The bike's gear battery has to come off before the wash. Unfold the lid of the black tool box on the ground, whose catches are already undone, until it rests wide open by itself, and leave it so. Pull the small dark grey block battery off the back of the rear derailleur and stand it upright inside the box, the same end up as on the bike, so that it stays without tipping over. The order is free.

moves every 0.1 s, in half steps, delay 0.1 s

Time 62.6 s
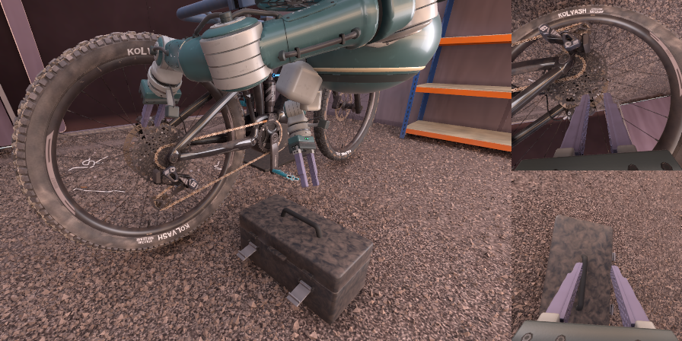C525 R542588413516584448428474436045e545525497 L431542418449570550424490436022e497500345

R500542500e500542500 L500542500e500542500
R500540500e500542500 L500540500e500542500
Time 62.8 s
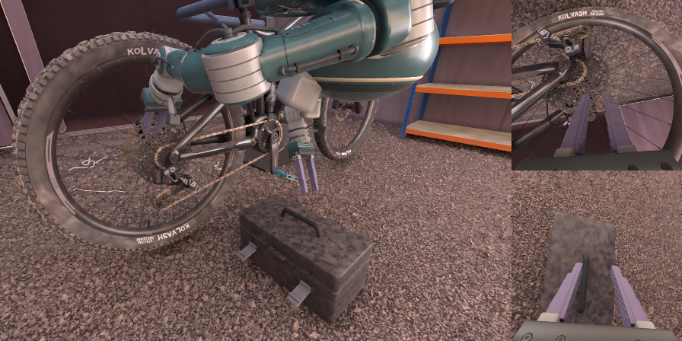C525 R542592413516584448428474436045e545530497 L431546418449570550424490436022e497504345

R500542500e500542500 L500542500e500542500
R500540500e500542500 L500540500e500542500
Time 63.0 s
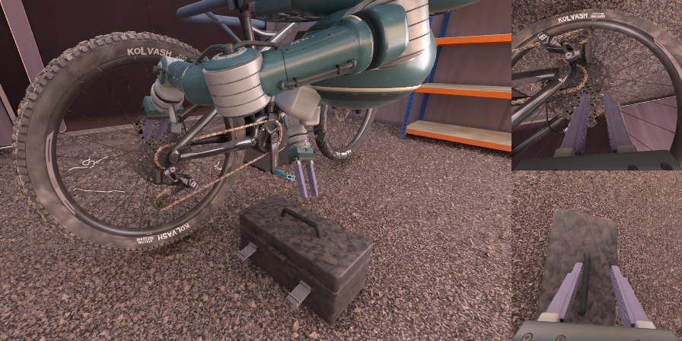C525 R542596413516584448428474436045e545534497 L431550418449570550424490436022e497509345

R500540500e500542500 L500540500e500540500
R500540500e500542500 L500540500e500540500
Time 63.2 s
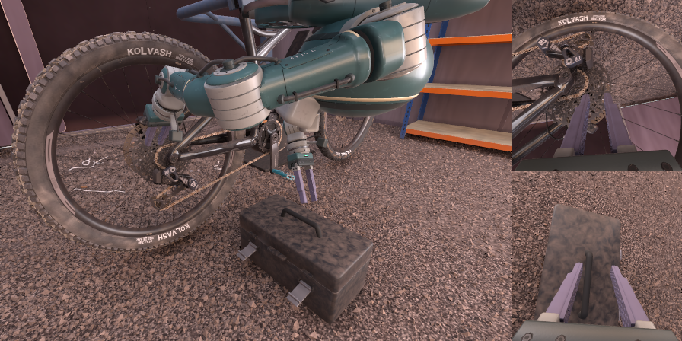C525 R542601413516584448428474436045e545538497 L431555418449569550424490436022e497513345

R500544500e500542500 L500542500e500542500
R500540500e500542500 L500540500e500542500
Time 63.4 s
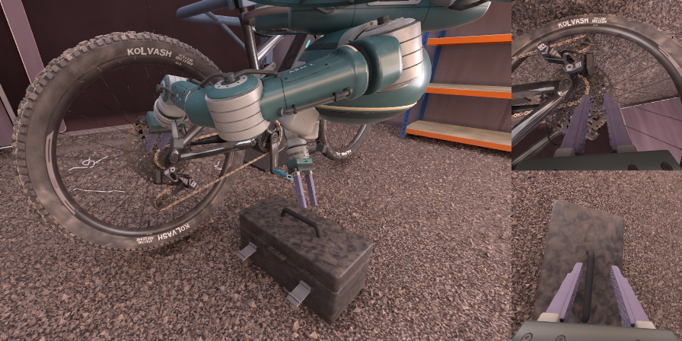C525 R542605413516584448428474436045e545543497 L431559418449569550424490436022e497518345

R500530500e498540502 L500532500e498538498
R500518500e498528504 L500520500e498526498
